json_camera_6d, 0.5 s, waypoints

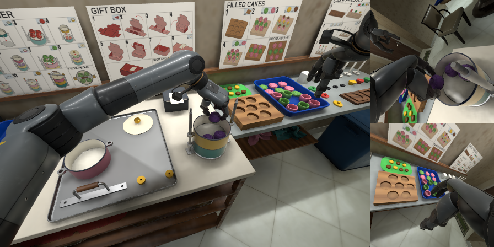R 411 -122 493, 0 72 69, 40 -63 66, 80, tips 17 -1 124, 28 95 125, 6 95 125, -13 40 67. L 111 -34 580, 13 55 83, -95 -17 26, 23, tips 17 -19 124, 26 -72 125, 6 -44 68, -13 -41 60. Base. Head -7 43. Camera 512, 0 -73 -69
{"right": {"position": [0.411, -0.122, 0.493], "rotation": [-0.916, -0.275, 0.291, 0.400, -0.632, 0.663], "gripper": 0.080, "thumb": [0.017, -0.001, 0.124], "index": [0.028, 0.095, 0.125], "middle": [0.006, 0.095, 0.125], "ring": [-0.013, 0.040, 0.067]}, "left": {"position": [0.111, -0.034, 0.580], "rotation": [-0.286, 0.819, -0.497, -0.950, -0.174, 0.261], "gripper": 0.023, "thumb": [0.017, -0.019, 0.124], "index": [0.026, -0.072, 0.125], "middle": [0.006, -0.044, 0.068], "ring": [-0.013, -0.041, 0.060]}, "base": [0.000, 0.000, 0.000], "head": [-0.122, 0.759]}

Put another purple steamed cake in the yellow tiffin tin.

{"right": {"position": [0.411, -0.122, 0.493], "rotation": [-0.916, -0.275, 0.291, 0.400, -0.632, 0.664], "gripper": 0.080, "thumb": [0.017, -0.002, 0.124], "index": [0.028, 0.094, 0.125], "middle": [0.006, 0.095, 0.125], "ring": [-0.013, 0.041, 0.066]}, "left": {"position": [0.111, -0.006, 0.606], "rotation": [-0.286, 0.827, -0.485, -0.950, -0.178, 0.257], "gripper": 0.008, "thumb": [0.018, -0.023, 0.123], "index": [0.026, -0.068, 0.124], "middle": [0.006, -0.044, 0.068], "ring": [-0.013, -0.041, 0.060]}, "base": [0.000, 0.000, 0.000], "head": [-0.121, 0.759]}
